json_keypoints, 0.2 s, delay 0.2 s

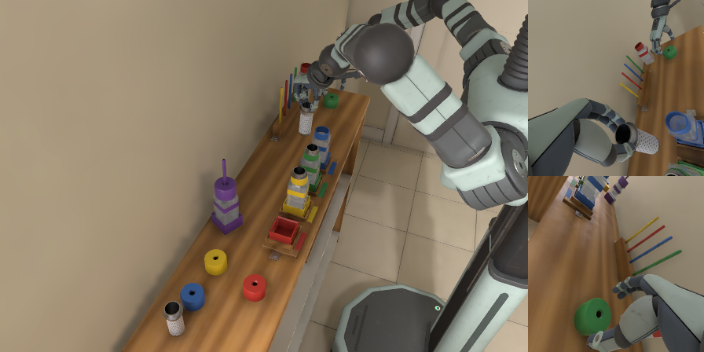R 495 -455 62, 1 0 -100, 63 78 1, 67, tips 13 -1 104, 20 79 105, 5 79 105, -8 34 55. L 480 -56 248, 1 0 -100, -77 64 -1, 25, tips 13 -19 104, 21 -58 106, 5 -57 105, -9 -36 47. Base. Camera 245 875 875, 26 -69 -68, -93 -37 2
{"right": {"points": [494.0, -455.7, 182.4, 467.3, -489.1, 62.1, 522.4, -421.5, 62.7], "thumb": [12.8, -0.8, 104.2], "index": [20.2, 79.0, 105.2], "middle": [5.4, 79.0, 105.0], "ring": [-8.2, 34.0, 55.3]}, "left": {"points": [478.6, -55.8, 367.6, 462.6, -41.3, 247.4, 497.4, -70.4, 247.8], "thumb": [13.0, -19.4, 104.3], "index": [20.5, -57.5, 105.6], "middle": [4.8, -57.2, 104.9], "ring": [-9.0, -36.0, 46.8]}, "base": [0.0, 0.0, 0.000]}

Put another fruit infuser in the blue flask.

{"right": {"points": [494.7, -456.1, 182.7, 467.8, -489.0, 62.4, 523.4, -422.0, 63.1], "thumb": [12.9, -0.4, 104.2], "index": [20.1, 78.9, 105.1], "middle": [5.3, 78.9, 105.1], "ring": [-8.2, 34.0, 55.4]}, "left": {"points": [442.8, -107.7, 370.8, 432.2, -98.1, 250.7, 455.8, -117.8, 250.9], "thumb": [13.7, -32.7, 101.1], "index": [19.3, -49.8, 103.6], "middle": [4.6, -51.7, 103.1], "ring": [-8.6, -35.6, 47.2]}, "base": [-0.1, 0.2, 0.000]}
